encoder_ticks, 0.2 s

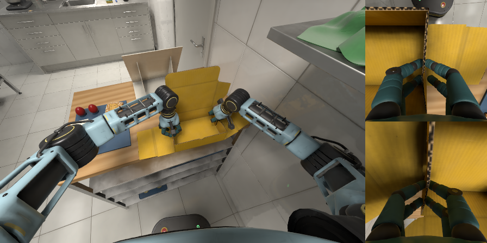R joints 39 43 -48 94 45 -71 -68, 571 -225 953, 41 10 -91, -26 97 -1, 0, tips 18 -6 130, 19 6 131, -19 1 129, -19 -12 125. L joints 64 9 -77 69 64 -88 -23, 506 9 949, 0 0 -100, -16 99 0, 0, tips 18 3 130, 19 -11 130, -19 -13 129, -19 10 128. Torso joints 818. Base. Head -6 52. Camera 127 -9 1511, 61 -6 -79, -11 -99 0
2489,2536,1504,3116,2563,1245,1280,0,18,-6,130,19,6,131,-19,1,129,-19,-12,125,2780,2151,1167,2833,2771,1046,1784,0,18,3,130,19,-11,130,-19,-13,129,-19,10,128,818,0,0,2048,1979,2639

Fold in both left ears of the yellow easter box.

2485,2534,1500,3110,2559,1253,1277,0,18,16,118,20,-30,101,-19,-14,121,-19,12,110,2781,2150,1168,2830,2771,1046,1783,0,19,-5,125,19,-2,126,-19,-4,125,-19,6,127,817,0,0,2048,1978,2639
